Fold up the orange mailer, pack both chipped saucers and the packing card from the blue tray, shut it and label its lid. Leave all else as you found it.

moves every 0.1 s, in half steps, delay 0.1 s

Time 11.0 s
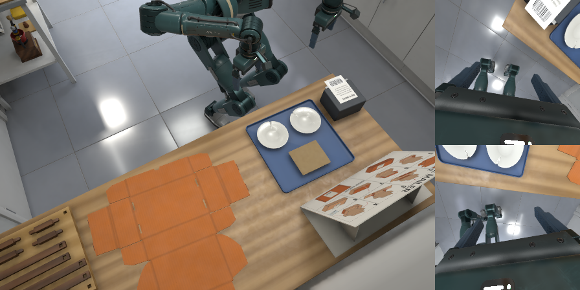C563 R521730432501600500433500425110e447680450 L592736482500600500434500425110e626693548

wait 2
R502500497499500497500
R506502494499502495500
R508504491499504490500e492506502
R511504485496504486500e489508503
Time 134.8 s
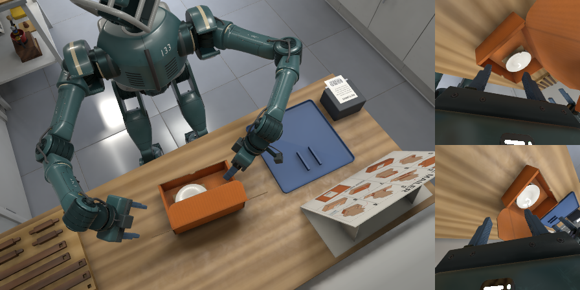C563 R440732307540590516523473594070e376714354 L506743350454587481465463414070e550702432

R511500476 L543478506533436512500
R510500478 L540484502532436509500e500476509
R511500481 L538484498532436509500
R512500486497500501500 L534484496531436511500
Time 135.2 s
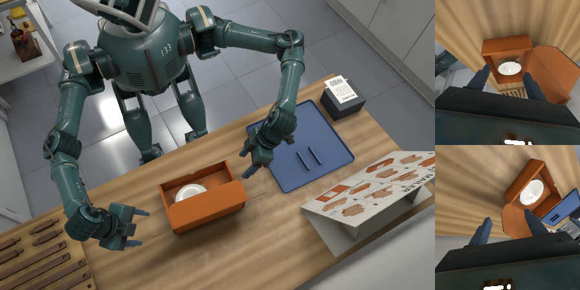C563 R442732302540590516523473594070e384710354 L516739352457588480514485402070e552698436

R511500493 L534488496531436511500
R512502500 L535488495530434508500
R512502502 L533488491528436507500
R515502506 L532488484526442508500
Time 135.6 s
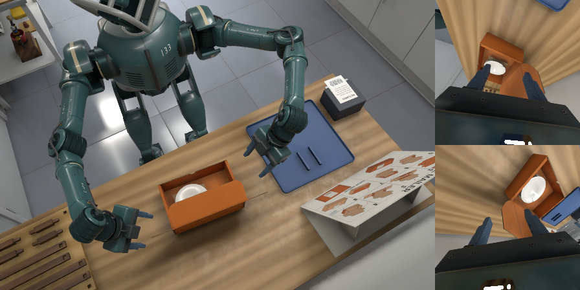C563 R445732301540590515523474594070e389708355 L524735350460589480564511424070e551694436

R514502508 L534490473521450507500
R516502509 L532494452513468505500
R514502508 L526498434505486503500
R514502508 L507502439
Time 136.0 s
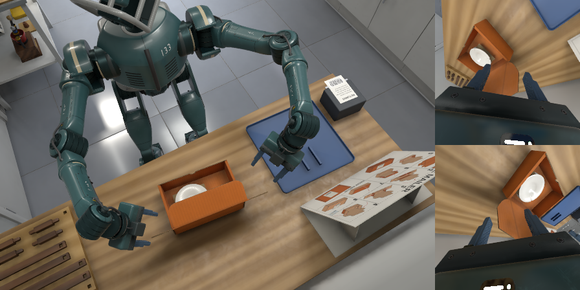C563 R448733303540590515523474594070e389708355 L531734343461590479581522445070e547693430

R513502510 L485504454
R515500511 L466504471
R511500509 L458506485e488488489
R508500507 L469504494e496490495
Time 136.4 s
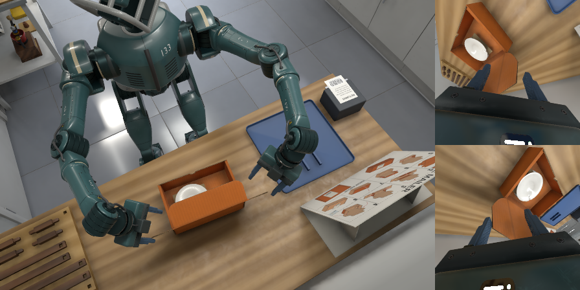C563 R451733305540590515523474594070e389709355 L526735334461590479581522446070e538695419

L488500498
L498500499500500500500
hold
L498500499
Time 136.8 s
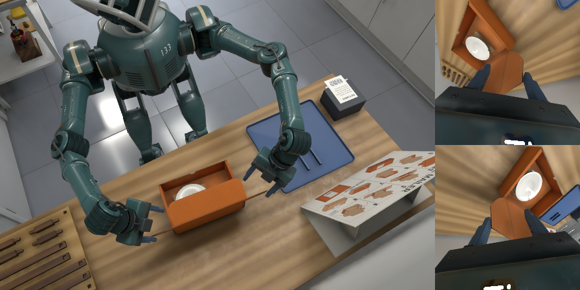C563 R452733305540590515523474594070e389710355 L524735333462590479581522446070e537694419

hold
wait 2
R500500500500500500460 L500500500500500500460
R500500500500500500460 L500500500500500500460
R500500500500500500460 L500500500500500500460
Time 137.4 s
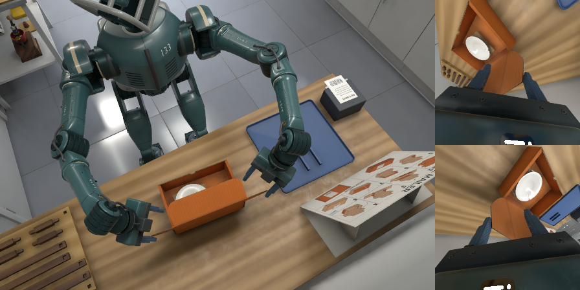C563 R452733305540590515523474594059e389710355 L523735333462590479581522445060e537694419

R500500500500500500460 L500500500500500500460
R500500500500500500460 L500500500500500500460
R500500500500500500460 L499500502500500500460
R502500501500500500467 L499500502500500500467
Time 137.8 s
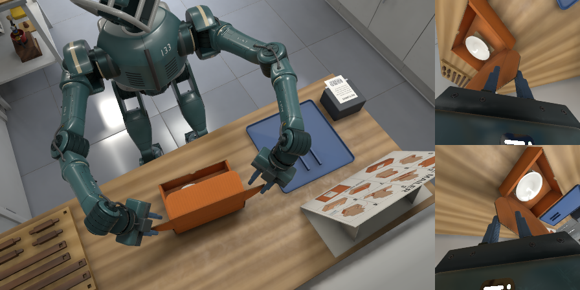C563 R452733305540590515523474594028e389710355 L524735333462590479581522446028e537694419

hold
R500500500
hold
hold
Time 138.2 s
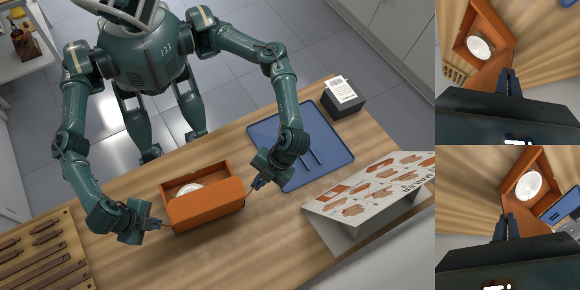C563 R453733306540590515522475594004e390710355 L522734333461590479580522444003e537693419

hold
R493504501498508499500 L506504506499490497500
R492504509489518499500 L499504513495478493500
R492504518484526500500 L495504520494470490500
